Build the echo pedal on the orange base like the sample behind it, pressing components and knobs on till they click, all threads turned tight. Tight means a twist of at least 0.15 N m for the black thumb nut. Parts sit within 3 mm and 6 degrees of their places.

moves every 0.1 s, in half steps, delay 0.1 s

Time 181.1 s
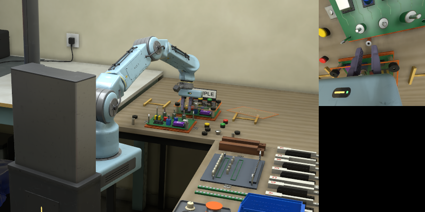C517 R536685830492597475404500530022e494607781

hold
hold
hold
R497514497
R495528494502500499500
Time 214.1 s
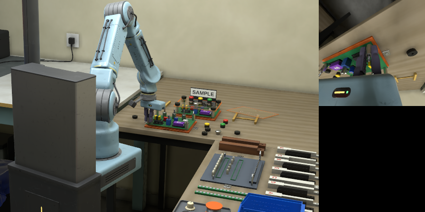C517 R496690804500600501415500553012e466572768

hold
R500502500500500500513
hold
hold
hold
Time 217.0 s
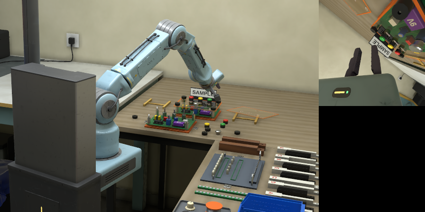C517 R574665846540559570433571477025e519588753

R587486493505468464500
R578490483504472468500
R564494482502474472500
R564494476502476472500e567596431
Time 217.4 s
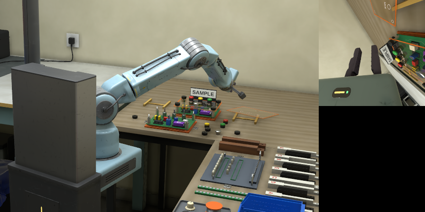C517 R593662844536547580461586467025e538603738

R579496466503486476500e550590441
R593494454504496480500e537582452
R599500443504506486500e526566459
R587498448505512490500
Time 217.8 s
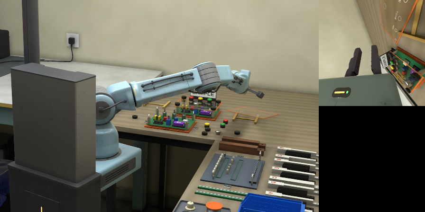C517 R610661836536540584480591465025e549622726

R570498455506512492500
R554500464506508495500
R528500481503504497500
R509500495
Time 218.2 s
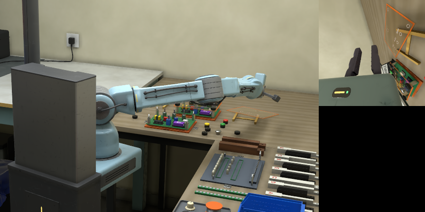C517 R626661826544535582483594469025e552630721

hold
hold
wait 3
R500502500
R501504502500502500500
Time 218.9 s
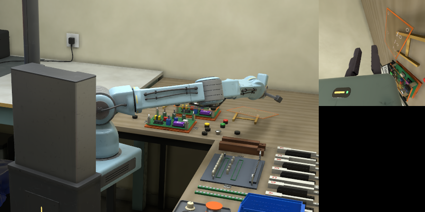C517 R627661825545535582483594470025e552631720

R503504500499504498500
R503504503499504498500
R503506503497504500500
R505508503497506500500
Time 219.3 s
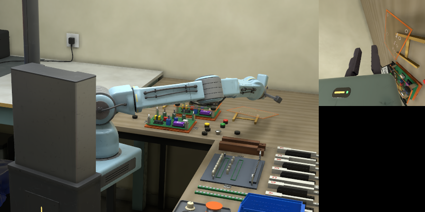C517 R627662825547535581483594469025e552630722

R505506503499508498500
R504506502500508497500
R505504503500506497500
R507502502500506497500
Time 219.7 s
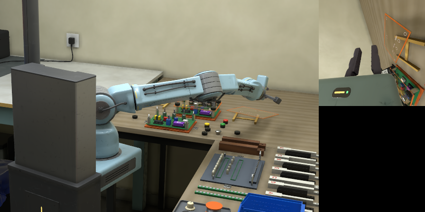C517 R628663826552535578483594469025e550627725

R508500501502506496500
R507494502503506495500
R505492503e489482520
R504490502503502497500
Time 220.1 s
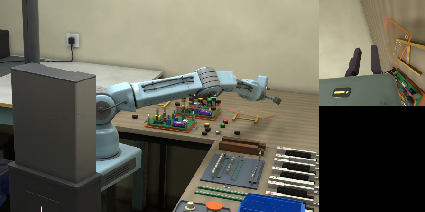C517 R630663826556532576484595471025e549624728

R504484502505500496500e484472524
R503480503505500496500e484472524
R503480503503498497500e484478519
R503480500504496499500e485480516
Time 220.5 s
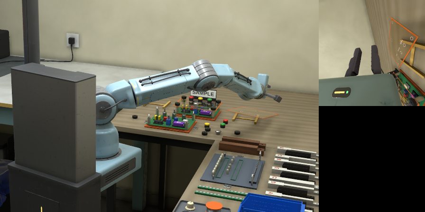C517 R630659827557528577488596474025e546619733

R500476500503496500500e486476517
R499474498501496502500e485474516
R496474498501494502500e485476516
R496476495500494503500e485476513
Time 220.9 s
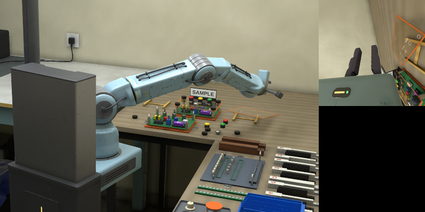C517 R630654827555527579489596475025e543614736

R496476495498494504500e486478512
R496476495498496504500e486478512
R496478495497496505500e486480512
R496478493497496505500e488482510
